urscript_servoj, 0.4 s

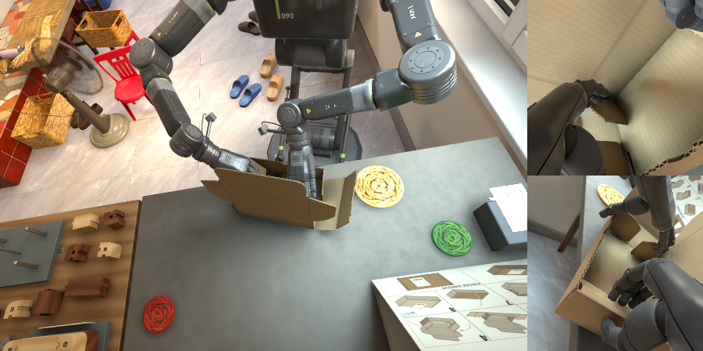R joints 71 41 -83 84 110 -53 -59, 489 -107 56, 1 10 -99, 4 99 10, 25, tips 16 32 121, 21 70 124, 4 73 123, -12 77 122, -28 78 109. L joints 88 19 -113 103 38 -86 92, 488 81 53, 5 32 -95, -100 -1 -6, 96, tips 14 25 115, 21 -120 116, 4 -119 117, -16 -122 113, -28 -111 97. Torso joints 272. Base. Camera 832 177 802, -41 -27 -87, -26 95 -17
servoj([1.2444, 0.7079, -1.4560, 1.4641, 1.9243, -0.9215, -1.0308]) # right
rq_move(189) # right
set_thumb([0.016, 0.032, 0.121]) # right
set_index([0.021, 0.070, 0.124]) # right
set_middle([0.004, 0.073, 0.123]) # right
set_ring([-0.012, 0.077, 0.122]) # right
set_little([-0.028, 0.078, 0.109]) # right
servoj([1.5429, 0.3248, -1.9716, 1.7964, 0.6699, -1.5063, 1.6097]) # left
rq_move(0) # left
set_thumb([0.014, 0.025, 0.115]) # left
set_index([0.021, -0.120, 0.116]) # left
set_middle([0.004, -0.119, 0.117]) # left
set_ring([-0.016, -0.122, 0.113]) # left
set_little([-0.028, -0.111, 0.097]) # left
set_torso([0.272])
set_base([0.000, 0.000, 0.0000])

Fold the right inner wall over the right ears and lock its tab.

servoj([1.3198, 0.6362, -1.5659, 1.4546, 1.7550, -0.9693, -0.8527]) # right
rq_move(232) # right
set_thumb([0.016, 0.040, 0.120]) # right
set_index([0.021, 0.062, 0.124]) # right
set_middle([0.004, 0.068, 0.124]) # right
set_ring([-0.012, 0.067, 0.122]) # right
set_little([-0.028, 0.069, 0.109]) # right
servoj([1.5377, 0.3272, -1.9668, 1.7835, 0.6941, -1.4868, 1.5913]) # left
rq_move(1) # left
set_thumb([0.015, 0.027, 0.114]) # left
set_ring([-0.013, -0.114, 0.117]) # left
set_little([-0.029, -0.111, 0.097]) # left
set_base([0.000, 0.000, 0.0005])
